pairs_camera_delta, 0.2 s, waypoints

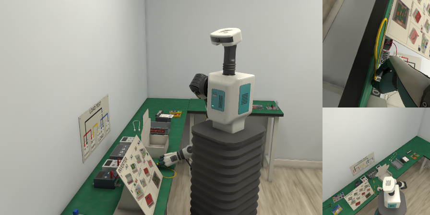R -6 365 1899, -65 31 69, -67 18 -72, 0, tips 14 36 124, 16 59 126, 7 44 69, -10 40 61, -21 40 55. Base. Camera 920, -1 -96 -30

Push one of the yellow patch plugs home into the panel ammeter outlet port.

position x=+1 y=+2 z=+2 rotation rx=+0.0 ry=+0.2 rz=-0.3 thumb thumb_x=+1 thumb_y=+7 thumb_z=-2 index index_x=+2 index_y=-11 index_z=-4 middle middle_x=+0 middle_y=+0 middle_z=-3 ring ring_x=+0 ring_y=+1 ring_z=-3 little little_x=+0 little_y=+1 little_z=-1 | base forward=+0 left=+0 turn_left=+0.0
